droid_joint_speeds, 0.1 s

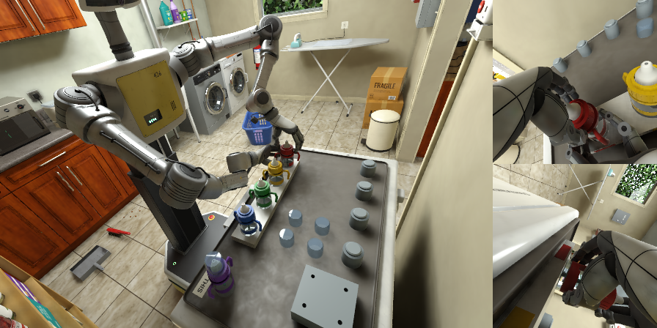R joints 62 12 -109 84 -49 -43 46, 523 234 51, 90 32 -30, -33 94 0, 50, tips 13 17 134, 25 84 135, 7 84 136, -11 84 131. L joints 83 67 -123 134 15 -63 124, 533 237 117, 0 -2 -100, -99 -12 0, 59, tips 12 -13 134, 25 -89 135, 6 -89 135, -12 -89 131. Torso joints 825. Base. Camera 853 -501 658, -48 64 -60, 86 49 -16

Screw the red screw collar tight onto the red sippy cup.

[0.00, -0.01, 0.00, 0.00, 0.02, -0.01, -0.02, 0.66, 0.000, 0.000, 0.000, 0.000, 0.000, 0.000, 0.000, 0.000, 0.000, 0.000, 0.000, 0.000, -0.04, -0.02, 0.04, 0.01, 0.03, -0.07, 0.08, 0.60, 0.004, -0.027, 0.000, 0.000, 0.036, 0.000, 0.000, 0.036, 0.000, 0.000, 0.027, 0.000, 0.000, 0.000, 0.000, 0.00]
